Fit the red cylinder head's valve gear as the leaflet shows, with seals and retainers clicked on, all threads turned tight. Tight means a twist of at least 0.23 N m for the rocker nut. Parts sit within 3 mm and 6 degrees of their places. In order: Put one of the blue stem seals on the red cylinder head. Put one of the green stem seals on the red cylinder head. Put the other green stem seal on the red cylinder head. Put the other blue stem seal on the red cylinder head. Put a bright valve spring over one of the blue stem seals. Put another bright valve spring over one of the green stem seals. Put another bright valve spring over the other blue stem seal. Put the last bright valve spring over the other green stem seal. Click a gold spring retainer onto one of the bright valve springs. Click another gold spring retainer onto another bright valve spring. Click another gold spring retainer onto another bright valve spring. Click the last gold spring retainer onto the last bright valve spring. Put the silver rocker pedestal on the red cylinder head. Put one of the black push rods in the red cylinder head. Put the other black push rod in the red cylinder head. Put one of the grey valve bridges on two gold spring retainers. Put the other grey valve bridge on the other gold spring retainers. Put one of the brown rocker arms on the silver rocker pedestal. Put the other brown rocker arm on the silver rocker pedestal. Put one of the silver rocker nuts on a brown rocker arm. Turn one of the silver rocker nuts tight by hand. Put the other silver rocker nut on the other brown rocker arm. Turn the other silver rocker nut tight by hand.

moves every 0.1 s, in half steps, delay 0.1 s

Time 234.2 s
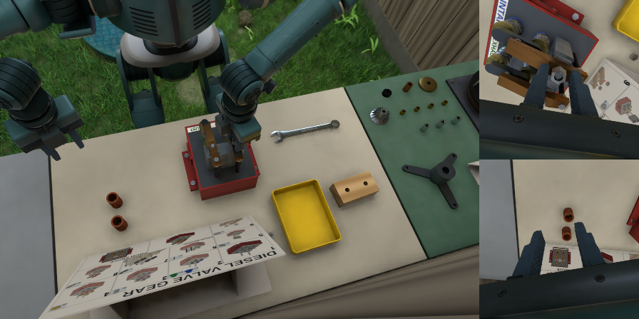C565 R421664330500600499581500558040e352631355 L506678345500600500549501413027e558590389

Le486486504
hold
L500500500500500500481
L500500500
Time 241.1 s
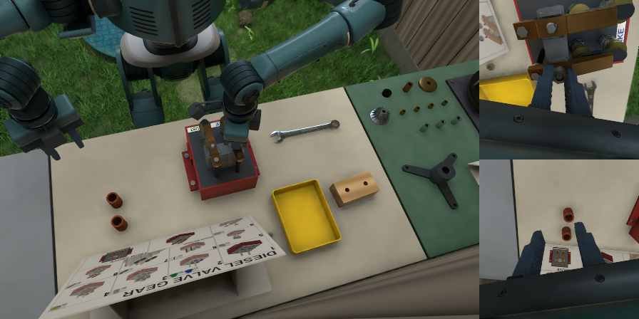C565 R421664330500600499581500558040e352631355 L506678346500600501511499599016e569609385

L499500498498576499500
L501500498500592500500
L501500498500592500500
L501500498500592500500e502508499
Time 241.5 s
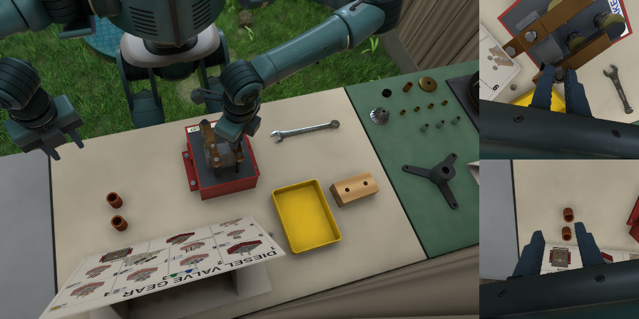C565 R421664330500600499581500558040e352631355 L506678345500600500558500581016e569612385

L501500498500592500500
L501500498500592500500
L500500500500590500500
L502500501500590500500
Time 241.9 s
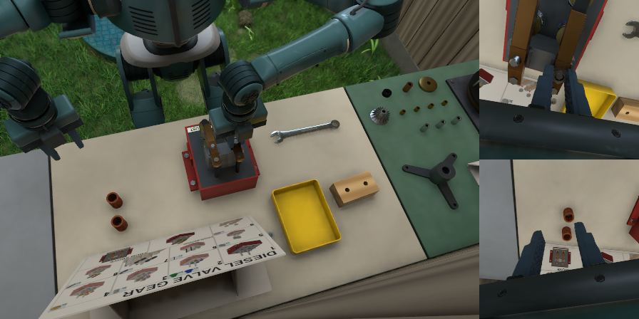C565 R421664330500600499581500558040e352631355 L506678345500600500596500527016e570614384

L502500501500586500500e502506501
L502500501500556500500
hold
L502500499500506500500
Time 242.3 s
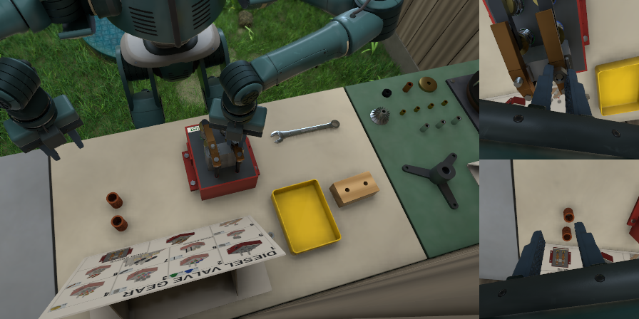C565 R421664330500600499581500558040e352631355 L506678345500600500598500480016e570616384

hold
hold
L502500499500504500510
hold
L502500501
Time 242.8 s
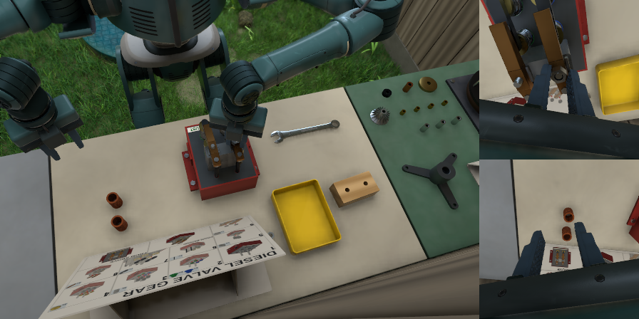C565 R421664330500600499581500558040e352631355 L506678345500600500598500479026e570616384

hold
L499496502500498500500
L500472500498484499500
L501450498498468499500
L504456495498446499500
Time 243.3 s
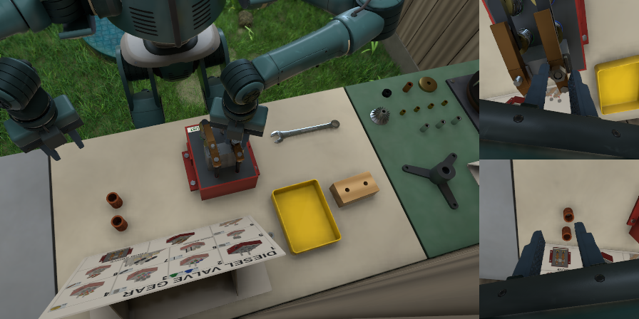C565 R421664330500600499581500558040e352631355 L506676345500600500599500483026e571615385

L507478490496428499513
L510492486496420499500e496480505
L511496484496420499500e496478505
L511496484496420499500
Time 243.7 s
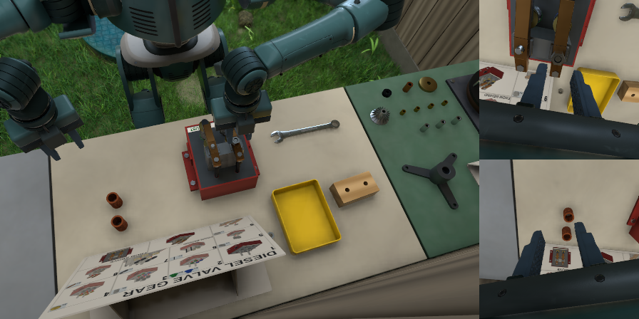C565 R421664330500600499581500558040e352631355 L508670343501600497595499530036e570610386

L513498483496418499500
L513502483497418497500
L513504483497418497500
L515504484497420497500
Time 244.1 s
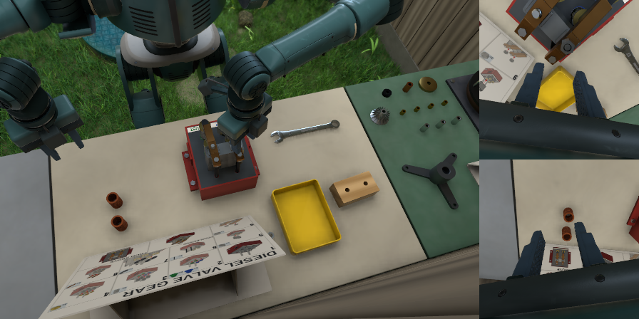C565 R421664330500600499581500558040e352631355 L510669340505600497561500579039e569607386

L516504482499420498500e487486496
L516504482499418496500
L514506481501418496500
L515508484501420496500
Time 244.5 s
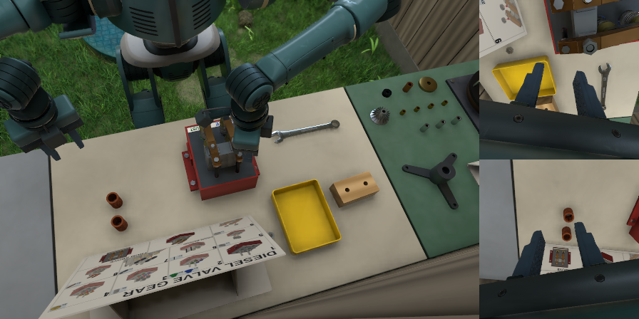C565 R421664330500600499581500558040e352631355 L514670336509600500506500600039e566605385

L515510484501420496500
L515510484501418496500
L513510483501418496500e486496490
L513510483503420497500e486498490
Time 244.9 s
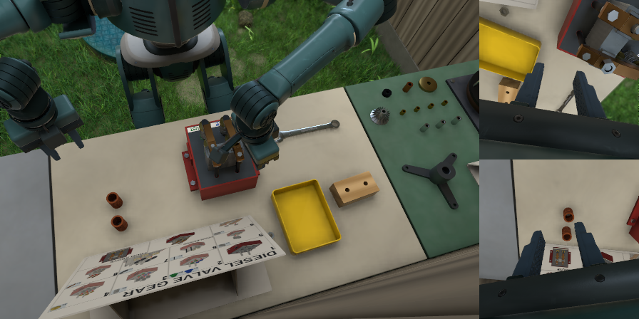C565 R421664330500600499581500558040e352631355 L517672332510599506449500586039e563605383

L513510483503420497500e488500490
L513514483502420499500e492506491
L512514481502420499500
L512516481504418499500
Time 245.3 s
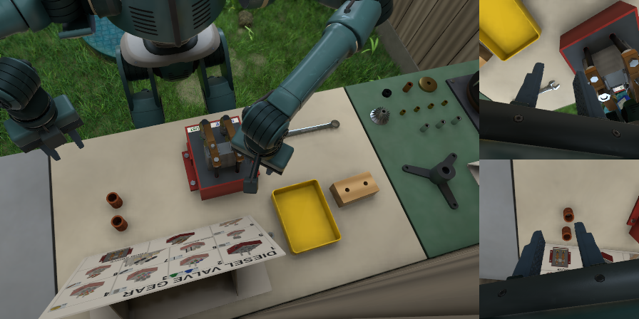C565 R421664330500600499581500558040e352631355 L520675328505599514406500535039e561606380

L511516483504418499500
L510518482504420501500
L510520482504420501500
L510522480504418501500
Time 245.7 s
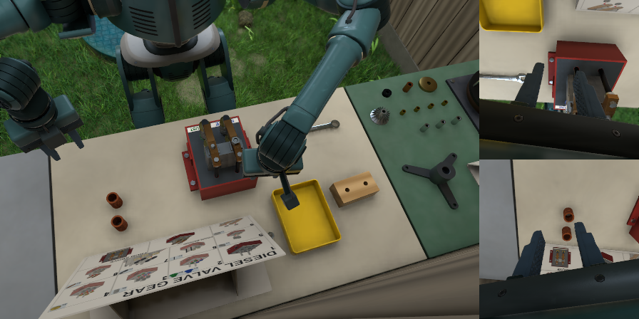C565 R421664330500600499581500558040e352631355 L522678325497598518401500484039e561608379

L510524480504420501500e504506501
L510526480503420503500
L508528479503420503500
L510532480503418503500
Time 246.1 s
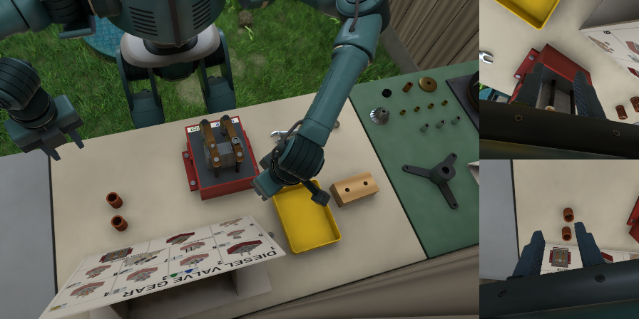C565 R421664330500600499581500558040e352631355 L524683321486598515428500431039e562610379

L510538480501418502500
L508544481501420504500
L508552481501420504500e519522508
L507564483501420504500e517528505
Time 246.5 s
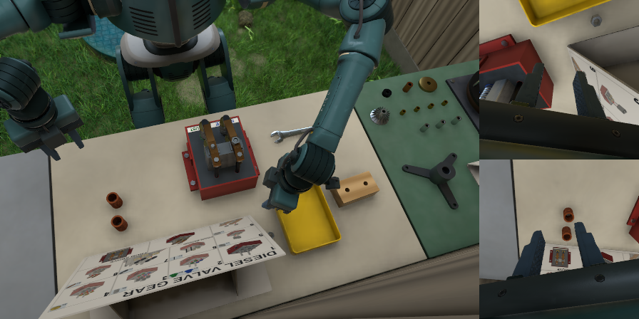C565 R421664330500600499581500558040e352631355 L526693316476597503487500401039e565614381

L507574483499424504500e516540501
L512562468499452502500e502550488
L515544450499482502500e479548473
L515534442e464544466
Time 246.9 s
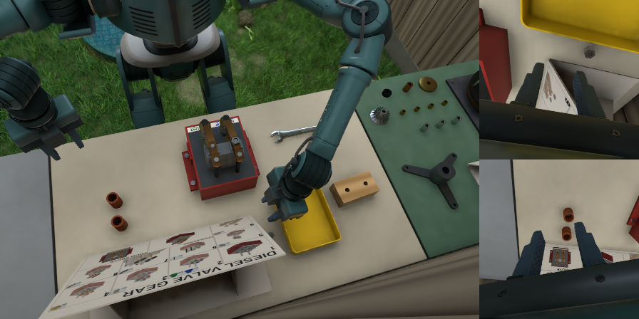C565 R421664330500600499581500558040e352631355 L528705312475597493529500404039e567621380

L513530448e463542470
L510520465e475534480
L506508481
L502502492
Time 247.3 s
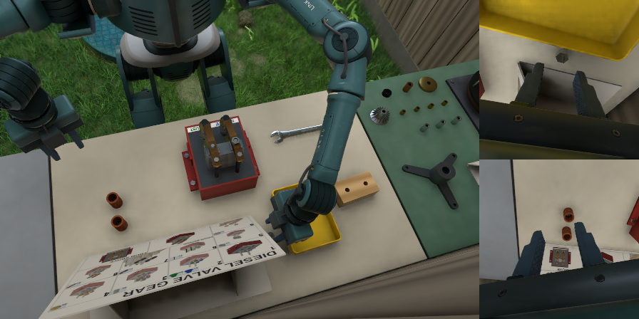C565 R421664330500600499581500558040e352631355 L530711301474596493530501405039e560630374

hold
hold
hold
L498526501501496498500
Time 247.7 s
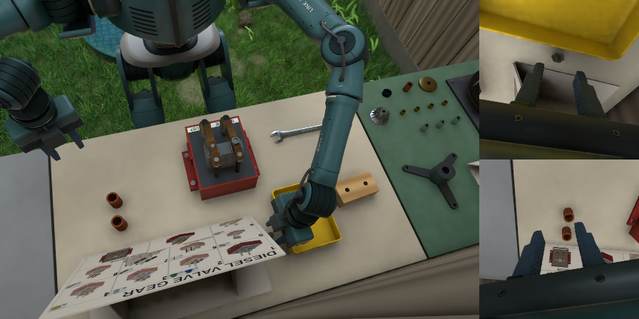C565 R421664330500600499581500558040e352631355 L531712300475596492530500405039e559631373

L493550504501492498500
L493554504
L498534501
L500518500
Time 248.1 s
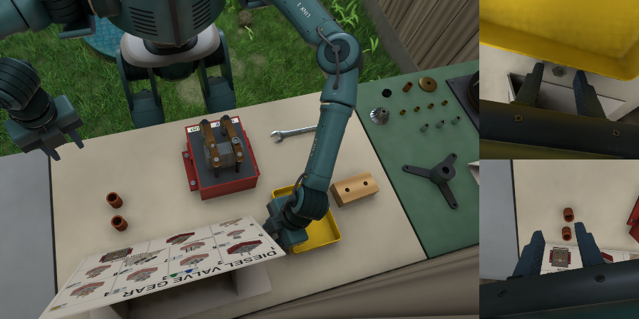C565 R421664330500600499581500558040e352631355 L529721301476597492533500406039e558636372

hold
hold
L500500500500500500468
hold
hold
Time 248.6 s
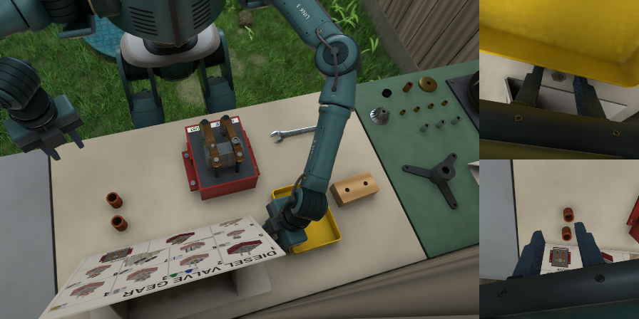C565 R421664330500600499581500558040e352631355 L530722301476597491533500406038e558636372

hold
hold
hold
hold
